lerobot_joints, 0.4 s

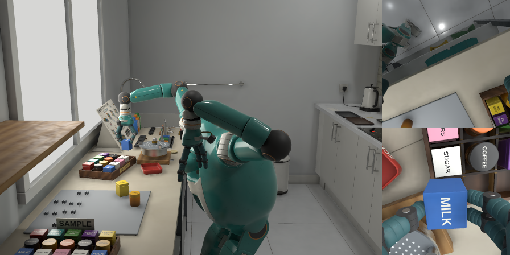R joints 76 125 -70 99 -65 81 -147, 320 -584 142, -1 1 -100, 79 -62 -1, 40, tips 0 -29 145, 12 28 147, -12 28 147. L joints 127 117 -71 129 -53 110 88, 267 359 272, 0 0 -100, 76 65 0, 126, tips 0 75 145, 12 -74 147, -12 -74 147. Torso joints 441. Base. Camera 697 1594 722, -32 -92 -23, -95 33 0
{"right_j1.pos": 76.4, "right_j2.pos": 125.2, "right_j3.pos": -70.1, "right_j4.pos": 99.5, "right_j5.pos": -65.3, "right_j6.pos": 80.6, "right_j7.pos": -147.2, "right_grip.pos": 32, "right_thumb_x.pos": 0.0, "right_thumb_y.pos": -29.0, "right_thumb_z.pos": 145.4, "right_index_x.pos": 11.5, "right_index_y.pos": 28.0, "right_index_z.pos": 146.7, "right_middle_x.pos": -11.5, "right_middle_y.pos": 27.8, "right_middle_z.pos": 146.6, "left_j1.pos": 127.4, "left_j2.pos": 116.7, "left_j3.pos": -71.4, "left_j4.pos": 129.4, "left_j5.pos": -52.7, "left_j6.pos": 109.8, "left_j7.pos": 87.7, "left_grip.pos": 100, "left_thumb_x.pos": 0.0, "left_thumb_y.pos": 75.1, "left_thumb_z.pos": 145.4, "left_index_x.pos": 11.5, "left_index_y.pos": -74.0, "left_index_z.pos": 146.6, "left_middle_x.pos": -11.5, "left_middle_y.pos": -74.0, "left_middle_z.pos": 146.6, "t1.pos": 440.7, "forward.pos": 0.0, "left.pos": 0.0, "turn_left.pos": 0.0}

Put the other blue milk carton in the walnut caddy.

{"right_j1.pos": 73.9, "right_j2.pos": 124.6, "right_j3.pos": -75.5, "right_j4.pos": 99.0, "right_j5.pos": -65.8, "right_j6.pos": 73.4, "right_j7.pos": -154.7, "right_grip.pos": 20, "right_thumb_x.pos": 0.0, "right_thumb_y.pos": -20.5, "right_thumb_z.pos": 143.4, "right_index_x.pos": 11.5, "right_index_y.pos": 22.2, "right_index_z.pos": 145.6, "right_middle_x.pos": -11.5, "right_middle_y.pos": 20.7, "right_middle_z.pos": 145.3, "left_j1.pos": 127.4, "left_j2.pos": 116.7, "left_j3.pos": -71.4, "left_j4.pos": 129.4, "left_j5.pos": -52.7, "left_j6.pos": 109.8, "left_j7.pos": 87.7, "left_grip.pos": 100, "left_thumb_x.pos": 0.0, "left_thumb_y.pos": 75.1, "left_thumb_z.pos": 145.4, "left_index_x.pos": 11.5, "left_index_y.pos": -74.0, "left_index_z.pos": 146.6, "left_middle_x.pos": -11.5, "left_middle_y.pos": -74.0, "left_middle_z.pos": 146.6, "t1.pos": 440.7, "forward.pos": 0.1, "left.pos": 0.0, "turn_left.pos": 0.0}
